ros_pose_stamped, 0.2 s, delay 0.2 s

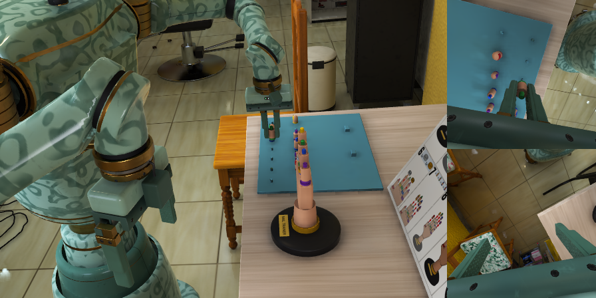R 440 -363 1045, 0 0 -100, 0 100 0, 110. L 421 255 856, 3 -1 -100, -96 -27 -2, 16. Base. Camera 741 -744 1463, -36 77 -52, 93 36 -11
right_pose: {position: {x: 0.4396, y: -0.3625, z: 1.0445}, orientation: {x: 0.000, y: -1.000, z: 0.001, w: 0.000}}
right_gripper: {position: 0.1100}
left_pose: {position: {x: 0.4205, y: 0.2550, z: 0.8565}, orientation: {x: -0.796, y: 0.605, z: -0.014, w: 0.003}}
left_gripper: {position: 0.0158}
base: {forward: 0.0000, left: 0.0000, turn_left: 0.000}

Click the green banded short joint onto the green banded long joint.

right_pose: {position: {x: 0.4398, y: -0.3626, z: 1.0445}, orientation: {x: 0.000, y: -1.000, z: 0.000, w: 0.000}}
left_pose: {position: {x: 0.4528, y: 0.2022, z: 0.9323}, orientation: {x: -0.799, y: 0.602, z: -0.009, w: 0.001}}
left_gripper: {position: 0.0000}
base: {forward: -0.0001, left: 0.0001, turn_left: 0.001}
